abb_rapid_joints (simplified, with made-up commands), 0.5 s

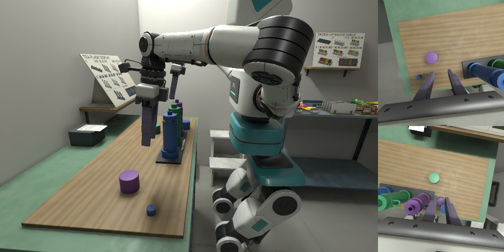R joints 132 40 -107 107 -66 87 62, 442 -171 213, 19 0 -98, 0 -100 0, 24. L joints 139 58 -124 106 -69 87 40, 443 308 170, 11 -1 -99, -3 -100 1, 45. Torso joints 298. Base. Camera 296 816 394, 5 -94 -33, -100 -6 2
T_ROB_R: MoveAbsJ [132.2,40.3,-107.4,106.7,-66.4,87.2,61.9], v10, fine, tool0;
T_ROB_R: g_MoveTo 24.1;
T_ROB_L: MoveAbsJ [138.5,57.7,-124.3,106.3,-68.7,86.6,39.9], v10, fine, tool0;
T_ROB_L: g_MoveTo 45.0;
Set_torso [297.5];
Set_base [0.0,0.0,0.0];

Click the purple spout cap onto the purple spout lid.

T_ROB_R: MoveAbsJ [134.8,33.6,-103.7,106.8,-60.5,88.3,69.0], v150, fine, tool0;
T_ROB_R: g_MoveTo 13.7;
T_ROB_L: MoveAbsJ [130.1,75.3,-125.9,104.1,-80.3,90.1,23.6], v300, fine, tool0;
